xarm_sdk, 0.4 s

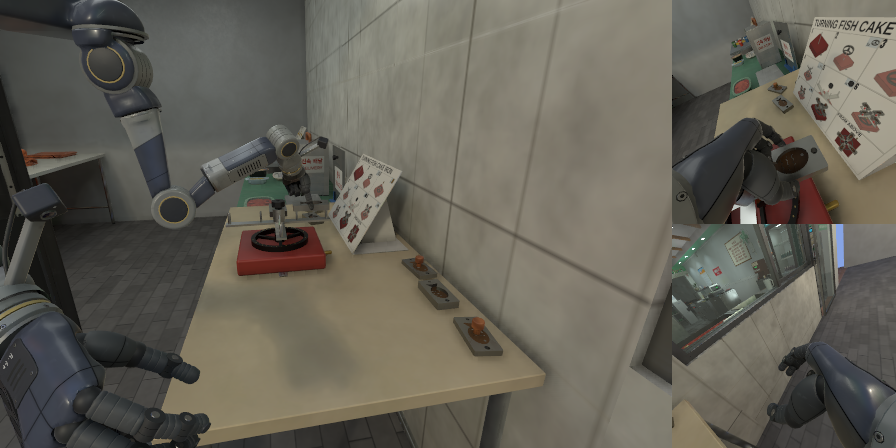R 618 -66 200, 46 68 -58, 82 -57 -1, 51, tips 15 14 124, 24 79 125, 6 80 125, -10 41 66, -21 39 60. L 259 616 171, 23 21 -95, 68 -74 0, 33, tips 13 -14 124, 16 -79 126, 7 -45 62, -10 -43 56, -22 -42 51. Base. Camera 850 -192 443, -50 81 -33, 85 53 0
right.set_servo_cartesian([618.3, -66.1, 200.0, -179.2, -54.9, 54.6])
right.set_gripper_position(448)
right.move_thumb(14.9, 13.8, 124.5)
right.move_index(23.8, 79.3, 125.4)
right.move_middle(6.2, 79.5, 125.4)
right.move_ring(-9.8, 40.5, 66.2)
right.move_little(-21.0, 39.4, 59.7)
left.set_servo_cartesian([258.9, 616.0, 170.7, -179.8, -18.3, 42.5])
left.set_gripper_position(293)
left.move_thumb(13.4, -14.1, 124.3)
left.move_index(15.9, -79.3, 125.6)
left.move_middle(6.7, -45.1, 62.4)
left.move_ring(-10.1, -43.3, 55.6)
left.move_little(-22.0, -42.2, 51.0)
base.move(0.0, 0.0, 0.0)

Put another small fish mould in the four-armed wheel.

right.set_servo_cartesian([618.4, -66.2, 199.9, -179.1, -54.9, 54.6])
right.set_gripper_position(446)
right.move_thumb(15.0, 13.4, 124.7)
right.move_index(23.8, 79.1, 125.4)
right.move_middle(6.2, 79.1, 125.5)
right.move_ring(-9.8, 40.5, 66.3)
right.move_little(-20.7, 39.5, 59.8)
left.set_servo_cartesian([258.9, 615.3, 161.4, -179.8, -18.5, 42.5])
left.set_gripper_position(161)
left.move_thumb(16.4, -32.1, 121.3)
left.move_index(16.6, -59.5, 122.4)
left.move_middle(6.6, -45.1, 62.3)
left.move_ring(-10.2, -43.6, 55.3)
left.move_little(-21.6, -42.3, 51.2)
base.move(0.1, -0.1, 0.0)
